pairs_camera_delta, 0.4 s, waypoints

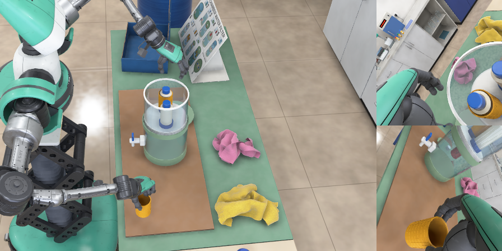R -159 260 1663, 14 73 67, 27 -68 68, 48, tips 15 14 124, 24 78 125, 6 78 126, -10 41 58, -21 40 53. L -62 -201 1802, -4 58 81, -98 -19 9, 60, tips 15 -9 124, 24 -84 126, 6 -84 125, -10 -39 64, -22 -40 59. Base. Camera 1536, 5 -69 -72

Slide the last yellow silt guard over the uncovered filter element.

R: position x=+25 y=-100 z=-16 rotation rx=-0.3 ry=+7.4 rz=+7.9 grip=-15 thumb thumb_x=+1 thumb_y=+12 thumb_z=-1 index index_x=+0 index_y=-5 index_z=+0 middle middle_x=+0 middle_y=-5 middle_z=-1 ring ring_x=+0 ring_y=+1 ring_z=-1 little little_x=+0 little_y=+1 little_z=-1 | L: position x=+18 y=+0 z=+100 rotation rx=-2.9 ry=+4.0 rz=+5.3 grip=+1 thumb thumb_x=+0 thumb_y=+1 thumb_z=+0 index index_x=+0 index_y=+0 index_z=+0 middle middle_x=+0 middle_y=+0 middle_z=+0 ring ring_x=+0 ring_y=+0 ring_z=+0 little little_x=+0 little_y=+0 little_z=+0 | base forward=+0 left=+1 turn_left=+0.0
